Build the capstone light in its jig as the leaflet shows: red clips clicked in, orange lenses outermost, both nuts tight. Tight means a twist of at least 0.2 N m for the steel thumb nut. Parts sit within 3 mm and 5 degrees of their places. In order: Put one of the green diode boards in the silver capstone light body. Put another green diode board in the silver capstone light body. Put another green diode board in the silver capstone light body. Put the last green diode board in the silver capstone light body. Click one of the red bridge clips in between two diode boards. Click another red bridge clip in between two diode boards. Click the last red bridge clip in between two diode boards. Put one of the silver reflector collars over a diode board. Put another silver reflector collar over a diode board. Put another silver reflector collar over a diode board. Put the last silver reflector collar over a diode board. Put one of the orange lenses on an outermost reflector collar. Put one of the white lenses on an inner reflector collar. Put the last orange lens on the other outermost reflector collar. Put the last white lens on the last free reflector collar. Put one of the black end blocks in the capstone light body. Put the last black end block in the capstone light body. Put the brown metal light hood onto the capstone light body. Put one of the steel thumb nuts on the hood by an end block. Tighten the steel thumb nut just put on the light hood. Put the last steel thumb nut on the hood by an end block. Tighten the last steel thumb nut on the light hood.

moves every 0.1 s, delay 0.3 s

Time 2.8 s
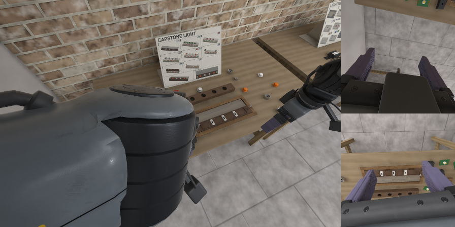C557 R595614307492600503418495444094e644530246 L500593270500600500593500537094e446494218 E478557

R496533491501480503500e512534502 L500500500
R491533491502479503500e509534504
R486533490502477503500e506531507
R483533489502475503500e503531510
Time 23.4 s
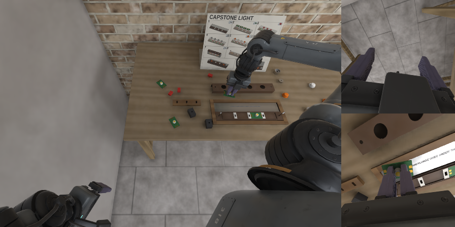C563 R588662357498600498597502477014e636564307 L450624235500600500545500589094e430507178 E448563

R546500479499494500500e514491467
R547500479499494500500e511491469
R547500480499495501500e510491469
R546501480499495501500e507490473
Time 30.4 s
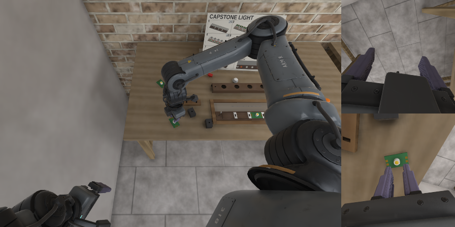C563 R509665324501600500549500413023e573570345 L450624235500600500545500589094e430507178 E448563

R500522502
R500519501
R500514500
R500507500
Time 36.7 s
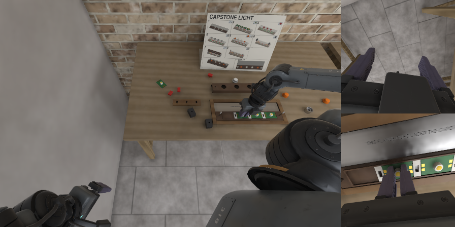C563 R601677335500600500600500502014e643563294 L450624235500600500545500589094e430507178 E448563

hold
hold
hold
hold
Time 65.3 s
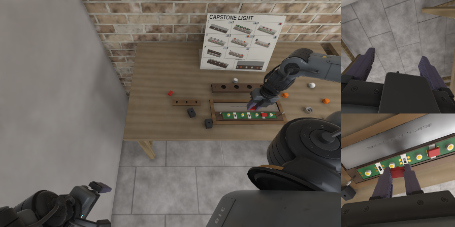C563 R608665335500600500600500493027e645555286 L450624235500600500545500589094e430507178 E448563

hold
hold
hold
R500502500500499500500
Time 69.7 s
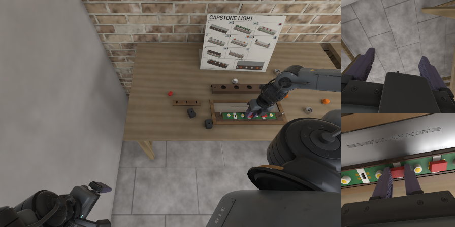C563 R610677334500600500600500501027e644557290 L450624235500600500545500589094e430507178 E448563

R500506492
R500508491e501506499
R500510492e500505502
R500512492e498503506
R500514492e498504506
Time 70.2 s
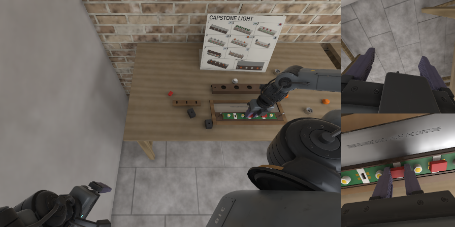C563 R610677334500600501600500501027e645558289 L450624235500600500545500589094e430507178 E448563

hold
hold
hold
R500513491498500499500
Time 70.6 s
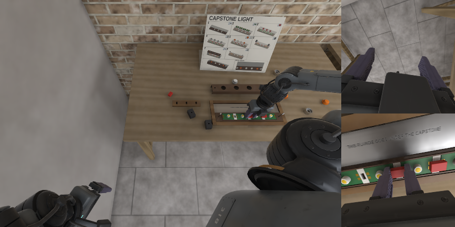C563 R610677334500600501600500501027e644558289 L450624235500600500545499589094e430507178 E448563

R500512491
R500511491
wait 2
R500511489
R500512487
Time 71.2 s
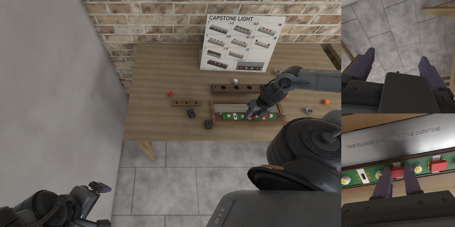C563 R610677334501600501600499500027e644558289 L450624235500600500545499589094e430507178 E448563

R500513487
R500516487
R500518487
R500519487
hold
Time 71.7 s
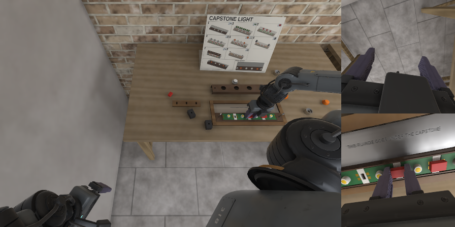C563 R610677334501600502600499500027e644558289 L450624235500600501545499589094e430507177 E448563

R500519487
hold
hold
R500517487496500500500
R500515486495500500500
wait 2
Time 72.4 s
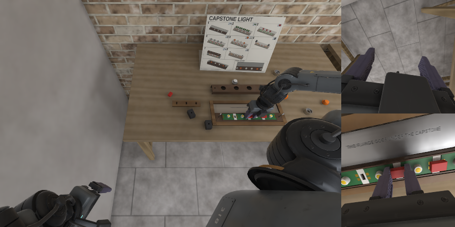C563 R610677334501600501600499500027e644558289 L450624235500600500545499589094e430507177 E448563

R500513485496499500500
R500512483
R500513483
R500515483
R500517483
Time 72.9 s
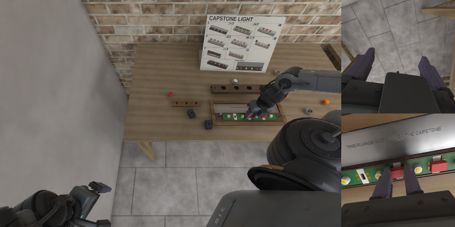C563 R610677333500600501600500500027e644558289 L450624235500600501545499589094e430507177 E448563

R500519483
hold
hold
R500516483495499499500
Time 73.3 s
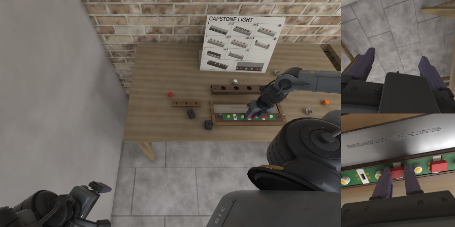C563 R610677333500600501600500500027e644558289 L450624235500600501545499589094e430507177 E448563

R500513483
hold
hold
hold
R500510484
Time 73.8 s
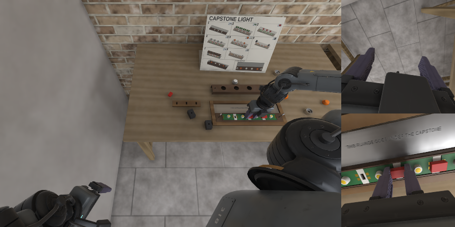C563 R610677333500600501600500500027e644558290 L450624235500600501545499589094e430507177 E448563

R500507485e500502502
R500504486e500504501
R500503486e500501501
R500502486e498499504
hold
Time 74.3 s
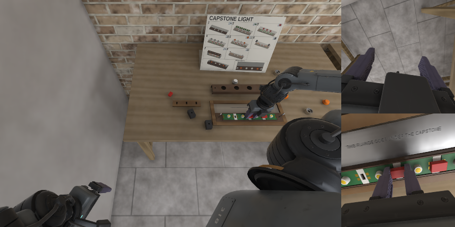C563 R610677333500600500600500500027e645559289 L450624235500600500545499589094e430507177 E448563

hold
R500502496500500500500
hold
hold
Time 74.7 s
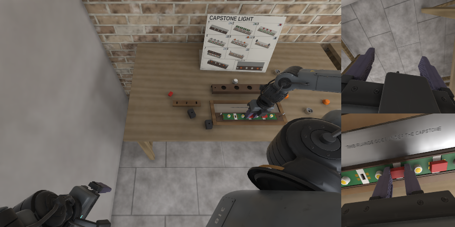C563 R610677333500600500600500500027e644558290 L450624235500600500545499589094e430507177 E448563

hold
R500501499500500500500
hold
hold
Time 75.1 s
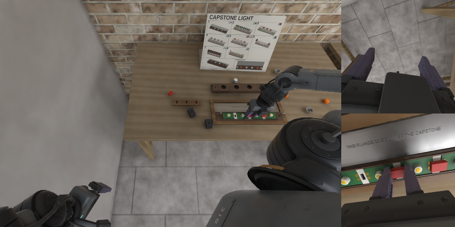C563 R610677334500600501600500500027e644558290 L450624235500600500545500589094e430507178 E448563

hold
R500500499
hold
hold
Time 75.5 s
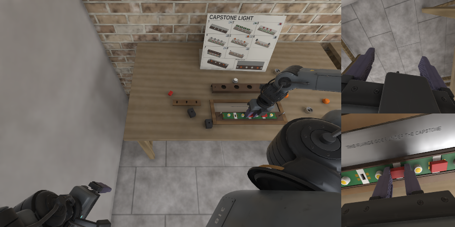C563 R610677334500600500600500500027e644558290 L450624235500600500545500589094e430507178 E448563

hold
hold
R500500500500500500510
R500500500500500500508
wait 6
R500489494496498499500
R498477490496497499500
R487472497498492500500
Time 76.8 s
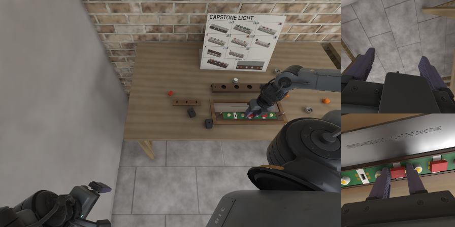C563 R610677334500600500600500500035e644558290 L450624235500600500545500589094e430507178 E448563

R474474506499487501500e497496507
R461484513499485501500e491505524
R454496516500486501500e485510536
R451502516500487500500e481512541
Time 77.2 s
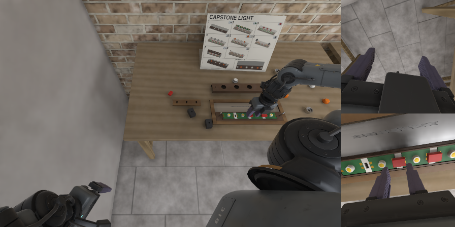C563 R606667332501600497600499509035e644554290 L450624235500600500545500589094e430507178 E448563

R450502516500487500500e478515541
R451502516500487501500
R452502516500487501500
R452502516499487500500
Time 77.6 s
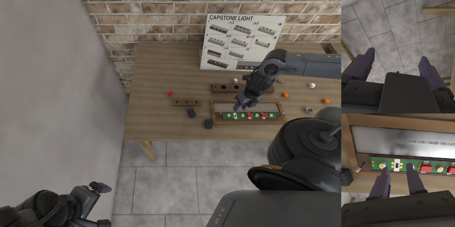C563 R586665339501600497595500531035e636559307 L450624235500600500545500589094e430507178 E448563

R451502516499487500500
R451502516500487501500
R452502515500487501500
R452502515500487500500
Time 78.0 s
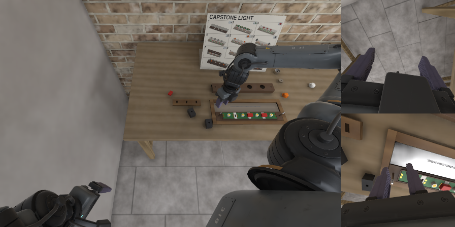C563 R564666346501600496587501549035e621565324 L450624235500600500545500589094e430507178 E448563

R451502516501487500500
R451502516500487501500
R452502515500487501500e456508518
R452502516500487501500e453505516
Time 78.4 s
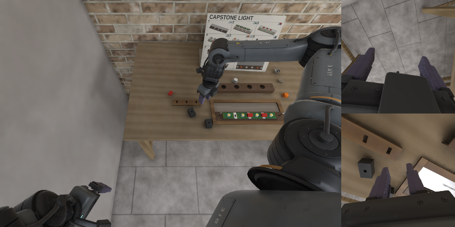C563 R543667353501600496575502566035e604572336 L450624235500600500545500589094e430507178 E448563

R452501516500488501500e452506513
R454501515501488500500e454505509
R459502513501489500500e457503506
R469501510500492501500e467498504
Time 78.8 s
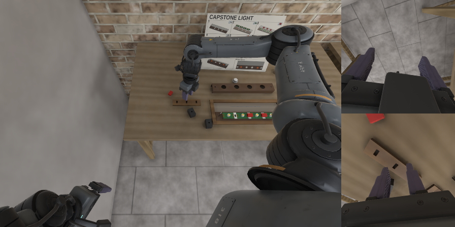C563 R521668360501600495561503579035e583575343 L450624235500600500545500589094e430507178 E448563

R481501507500495501500e479495502
R492500504501497500500
hold
hold
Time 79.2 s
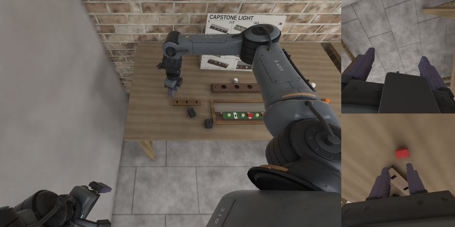C563 R505668365501600496549503587035e568574345 L450624235500600500545500589094e430507178 E448563

R500500500
R499500501500501500503
R499501508501502500500
R500503514502504501500
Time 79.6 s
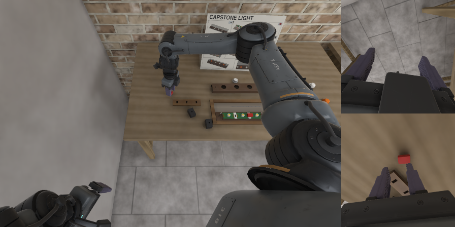C563 R504668366501600496547503588035e567574345 L450624235500600500545500589094e430507178 E448563

R501512510502505501500
R501521504502504500500
R500522500
R499516500
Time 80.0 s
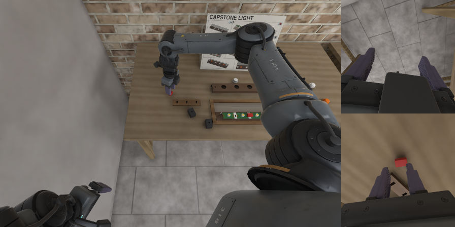C563 R503669370500600498551501586038e566576345 L450624235500600500545500589094e430507178 E448563

R500508501
R500502500
hold
hold
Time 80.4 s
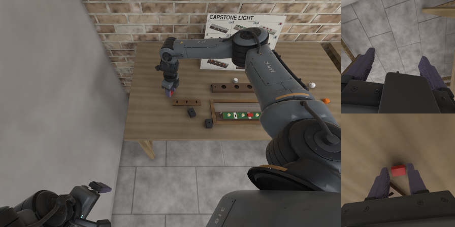C563 R503678370500600499553500585038e564579344 L450624235500600500545500589094e430507178 E448563

R500500500500500500462
hold
hold
hold
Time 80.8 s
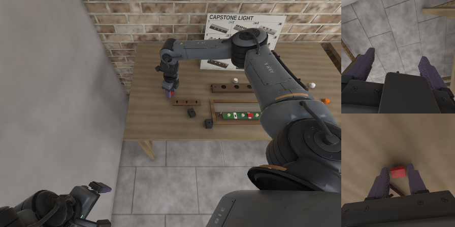C563 R503678370500600500553500585038e565579344 L450624235500600500545500589094e430507178 E448563

hold
hold
R500487500
R502473499500502500500
R509463498500508500500
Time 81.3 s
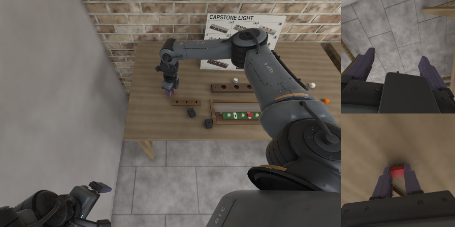C563 R503678370500600500553500585027e565579344 L450624235500600500545500589094e430507178 E448563

R518462493500513500500e527480500
R533475487500515500500e539481497
R545491481500515500500
R550499479499515500500
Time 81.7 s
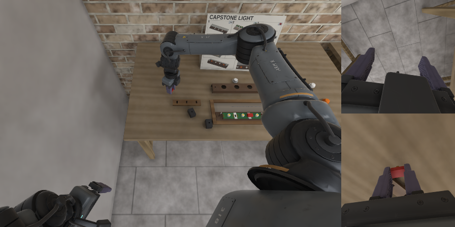C563 R506665369500600500560500580027e573572345 L450624235500600500545500589094e430507178 E448563

R549501479499514500500
R548500480500514500500
R549500479500514500500
R550501479499514500500
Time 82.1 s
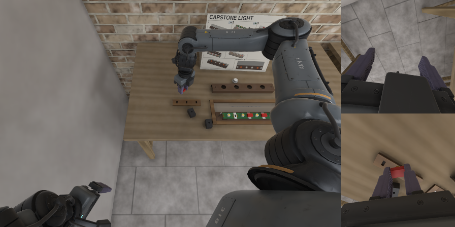C563 R525661361499600500576500564027e595570340 L450624235500600500545500589094e430507178 E448563

R550501480499514500500
R549500480500513500500
R549500480500513499500
R549501479500514500500e537494462
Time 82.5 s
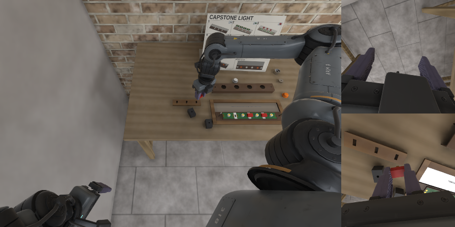C563 R547661352499600500589501546027e616568329 L450624235500600500545500589094e430507178 E448563

R549501480500514500500e536495458
R549501479499514500500e532493456
R548503480499514500500e529491455
R540514484500514500500e520494465
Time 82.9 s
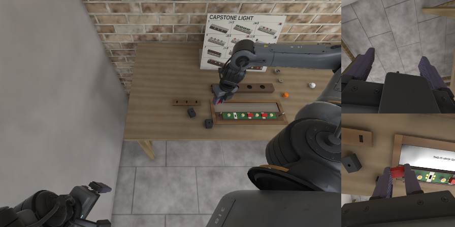C563 R569661343499600501596500527027e633565311 L450624235500600500545500589094e430507178 E448563

R528525488500513500500e511499479
R515526494500508499500
R505520498
R501511500
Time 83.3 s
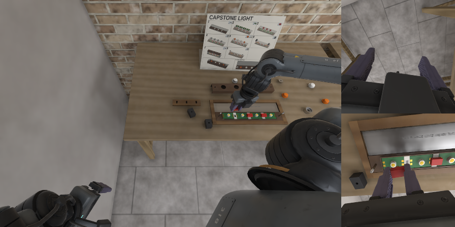C563 R588666335499600500600501505027e642563297 L450625235500600500545500589094e430508178 E448563

R500504500
hold
hold
R500501501
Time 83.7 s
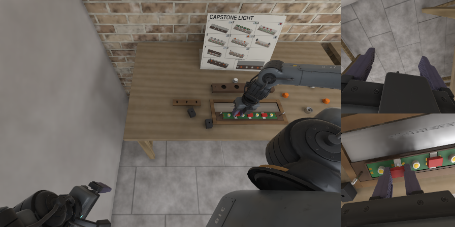C563 R591673334500600500600500500027e641563298 L450624235500600500545500589094e430507178 E448563

R500502502
R500504501
R500505500
R500505500
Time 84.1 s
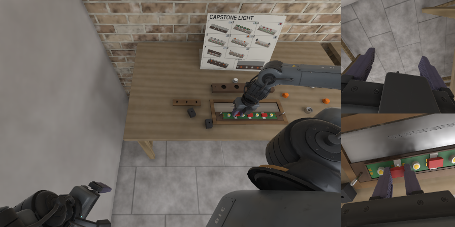C563 R591673334500600500600500500027e641563299 L450624235500600500545500589094e430507178 E448563

R500504500
hold
R500501501
hold
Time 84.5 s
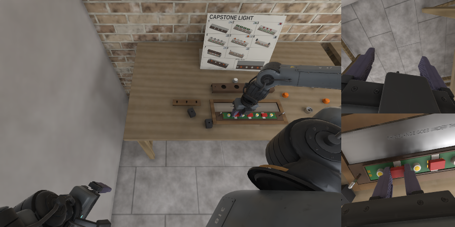C563 R591675334500600500600500500027e641563300 L450624235500600500545500589094e430507178 E448563

hold
R500503501
R500507501
R500507501501501501500
R500507501
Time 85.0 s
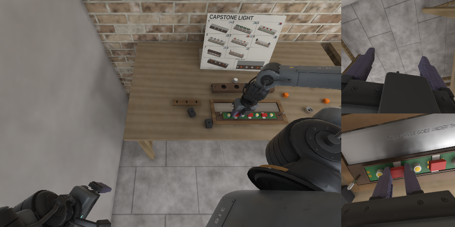C563 R591676334500600500600500501027e640564300 L450624235500600500545500589094e430507178 E448563

R500508501501500500500
hold
R500505501e501505499
R500503501
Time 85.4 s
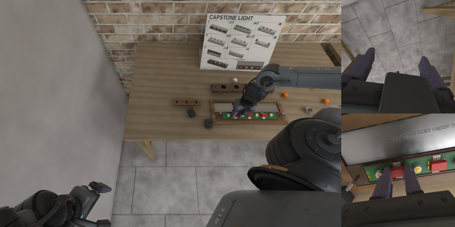C563 R591677334500600500600500501027e640564300 L450624235500600500545500589094e430507178 E448563

R500501501
R500499501
hold
hold
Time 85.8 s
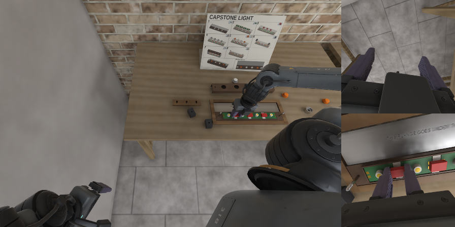C563 R591677334500600500600500500027e641564300 L450624235500600500545500589094e430507178 E448563

hold
R500498501501501500510
R500498501501501500508
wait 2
R500498501500500500500
R500500500500500500500
hold
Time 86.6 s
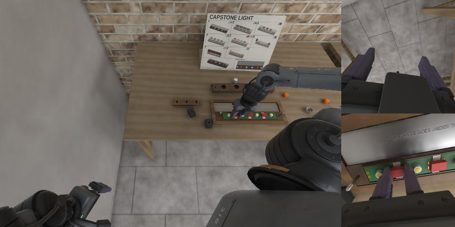C563 R591677334500600500600500500032e641564299 L450624235500600500545500589094e430507178 E448563

hold
hold
R500489500
R500477500
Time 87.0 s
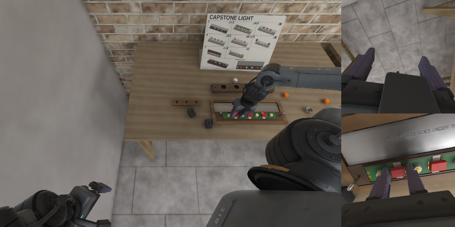C563 R591676334500600501600500500035e641564299 L450624235500600500545500589094e430507178 E448563

R500470499
R500470500e505496488
R500481500
hold
